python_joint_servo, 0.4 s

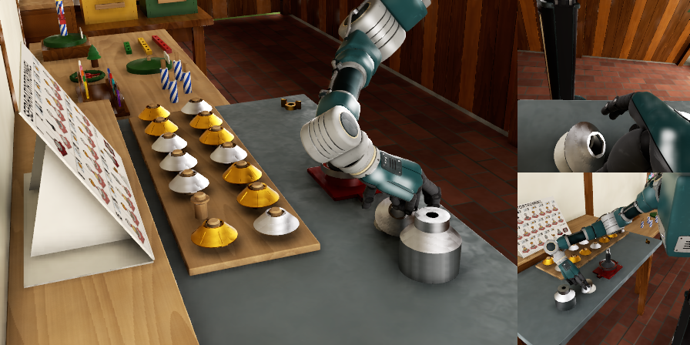R joints 43 30 -58 64 89 -105 -90, 416 -166 60, -38 -22 -90, -57 82 4, 93, tips 15 -7 124, 24 100 126, 7 101 126, -10 40 66, -21 39 60. Torso joints 824. Base. Camera 1335 397 615, -65 -63 -42, -68 73 -4
arm.servo_j([0.752, 0.531, -1.006, 1.119, 1.556, -1.840, -1.563])
arm.gripper.move(0.093)
arm.move_thumb(0.015, -0.007, 0.124)
arm.move_index(0.024, 0.100, 0.126)
arm.move_middle(0.007, 0.101, 0.126)
arm.move_ring(-0.010, 0.040, 0.066)
arm.move_little(-0.021, 0.039, 0.060)
torso.move(0.824)
base.move(0.000, 0.000, 0.000)

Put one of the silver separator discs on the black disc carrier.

arm.servo_j([0.722, 0.525, -1.039, 1.105, 1.505, -1.812, -1.646])
arm.gripper.move(0.088)
arm.move_thumb(0.015, -0.005, 0.125)
arm.move_index(0.023, 0.099, 0.126)
arm.move_middle(0.006, 0.101, 0.126)
arm.move_ring(-0.010, 0.040, 0.067)
arm.move_little(-0.021, 0.038, 0.060)
